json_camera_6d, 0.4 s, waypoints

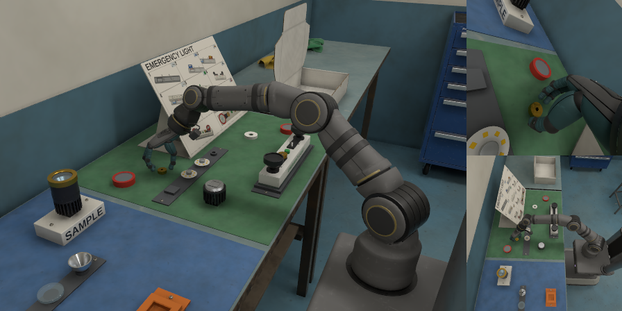R -195 30 1122, -1 88 47, -100 2 -6, 35, tips 13 16 104, 20 63 105, 5 64 105. Base. Camera 1357, 1 -88 -47
{"arm": {"position": [-0.195, 0.030, 1.122], "rotation": [0.063, 0.469, -0.881, -0.998, 0.024, -0.059], "gripper": 0.035, "thumb": [0.013, 0.016, 0.104], "index": [0.020, 0.063, 0.105], "middle": [0.005, 0.064, 0.105]}, "base": [0.000, 0.000, 0.000]}

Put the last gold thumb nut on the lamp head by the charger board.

{"arm": {"position": [-0.196, 0.038, 1.125], "rotation": [0.064, 0.470, -0.881, -0.998, 0.023, -0.060], "gripper": 0.005, "thumb": [0.013, 0.022, 0.104], "index": [0.019, 0.057, 0.105], "middle": [0.005, 0.057, 0.104]}, "base": [0.000, 0.000, 0.000]}
